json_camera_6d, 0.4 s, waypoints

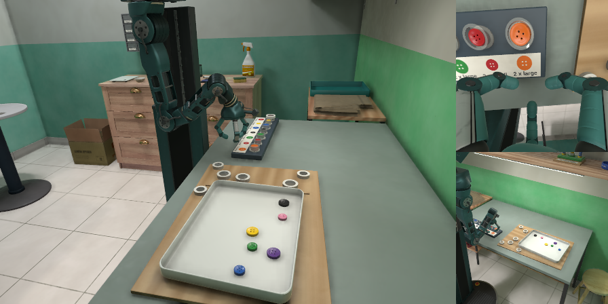R 23 -50 1187, 4 92 40, -76 28 -58, 48, tips 0 -32 136, 28 16 137, -27 16 136. Base. Camera 509, -4 -91 -41
{"arm": {"position": [0.023, -0.050, 1.187], "rotation": [0.643, 0.283, -0.712, -0.765, 0.282, -0.579], "gripper": 0.048, "thumb": [0.000, -0.032, 0.136], "index": [0.028, 0.016, 0.137], "middle": [-0.027, 0.016, 0.136]}, "base": [0.000, 0.000, 0.000]}

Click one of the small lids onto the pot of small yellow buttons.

{"arm": {"position": [-0.036, 0.012, 1.090], "rotation": [0.472, 0.337, -0.815, -0.881, 0.217, -0.421], "gripper": 0.048, "thumb": [0.000, -0.032, 0.136], "index": [0.028, 0.017, 0.136], "middle": [-0.028, 0.015, 0.136]}, "base": [0.000, 0.000, 0.000]}
